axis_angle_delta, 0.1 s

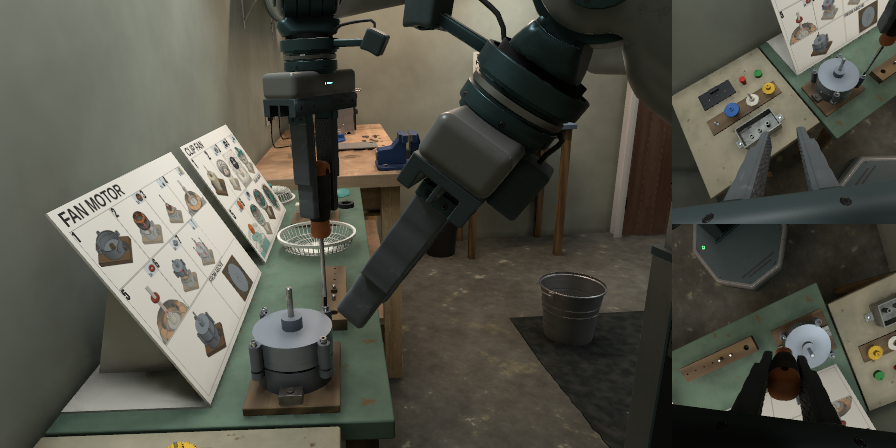R 519 -46 234, 0 0 -100, 70 71 0, 32. L 519 221 229, 45 -36 -82, -62 -78 0, 35. Base. Camera 603 570 403, -16 -94 -30, -98 18 -5

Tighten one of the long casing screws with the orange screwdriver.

right position: 0.0 -0.1 -0.7; rotation: 0.01 0.01 -1.00 38.5; gripper: 2.2
left position: 0.0 0.0 0.0
base: 0.0 0.0 0.0
